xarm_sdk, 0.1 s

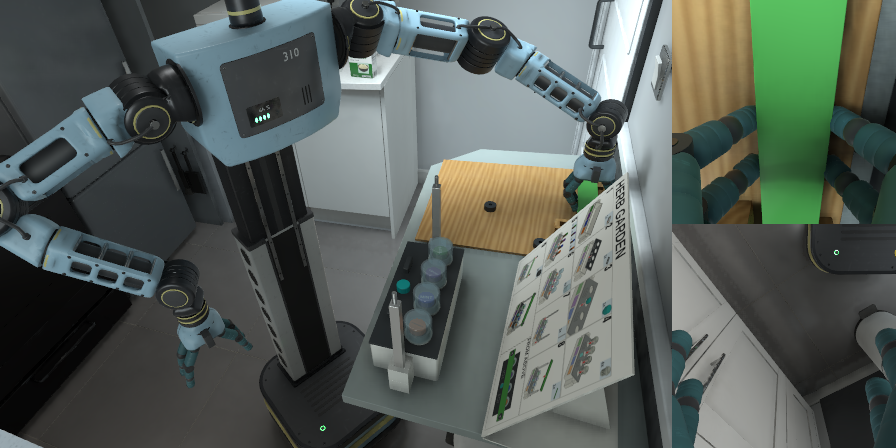R 212 -319 -6, 0 0 -100, 0 100 0, 112, tips 19 -66 131, 19 66 131, -19 66 131, -19 -66 131. L 458 570 32, 0 0 -100, 84 54 0, 36, tips 19 32 130, 19 -20 130, -19 -20 131, -19 32 131. Base. Camera 874 -361 761, -68 39 -62, 58 80 -14
right.set_servo_cartesian([211.9, -318.9, -5.7, 180.0, -0.1, -179.9])
right.set_gripper_position(850)
right.move_thumb(18.6, -65.9, 131.2)
right.move_index(18.6, 65.7, 131.2)
right.move_middle(-18.6, 65.7, 131.2)
right.move_ring(-18.6, -65.7, 131.2)
left.set_servo_cartesian([457.6, 570.3, 32.0, -180.0, 0.1, 122.6])
left.set_gripper_position(277)
left.move_thumb(18.8, 32.1, 130.0)
left.move_index(18.6, -20.5, 130.4)
left.move_middle(-18.6, -20.5, 130.7)
left.move_ring(-18.6, 32.2, 130.7)
base.move(0.0, 0.0, 0.0)

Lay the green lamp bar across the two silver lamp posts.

right.set_servo_cartesian([211.9, -319.1, -5.8, 180.0, -0.2, -179.9])
left.set_servo_cartesian([457.9, 569.9, 39.1, -180.0, 0.0, 122.6])
left.set_gripper_position(167)
left.move_thumb(18.7, -5.8, 113.0)
left.move_index(18.6, 29.7, 88.1)
left.move_middle(-18.6, 30.6, 88.6)
left.move_ring(-18.6, -23.3, 95.9)
